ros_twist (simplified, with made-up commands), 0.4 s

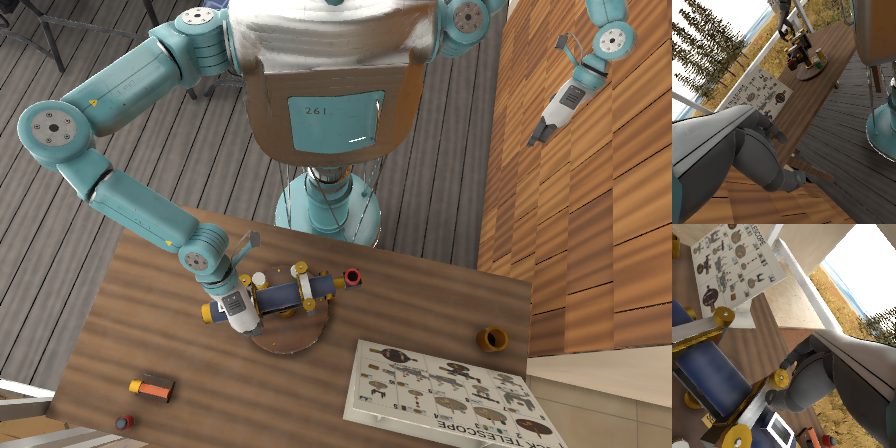R 514 -215 233, 0 -1 -100, 95 31 -1, 22, tips 15 21 124, 15 73 125, 6 43 74. L 171 460 305, 0 0 -100, -77 64 0, 33, tips 15 -14 124, 15 -80 125, 6 -44 74. Base. Camera 646 -72 1122, -34 6 -94, 10 99 2

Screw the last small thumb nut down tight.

right_twist: {linear: {x: 0.002, y: 0.000, z: 0.001}, angular: {x: 0.01, y: 0.00, z: 1.07}}
right_gripper: {position: 0.023}
right_thumb: {thumb_x: 0.000, thumb_y: 0.000, thumb_z: 0.000}
right_index: {index_x: 0.000, index_y: 0.000, index_z: 0.000}
right_middle: {middle_x: 0.000, middle_y: 0.000, middle_z: 0.000}
left_twist: {linear: {x: 0.000, y: 0.000, z: 0.000}, angular: {x: 0.00, y: 0.00, z: 0.00}}
left_gripper: {position: 0.033}
left_thumb: {thumb_x: 0.000, thumb_y: 0.000, thumb_z: 0.000}
left_index: {index_x: 0.000, index_y: 0.000, index_z: 0.000}
left_middle: {middle_x: 0.000, middle_y: 0.000, middle_z: 0.000}
cmd_vel: {linear: {x: 0.000, y: 0.000}, angular: {z: 0.000}}
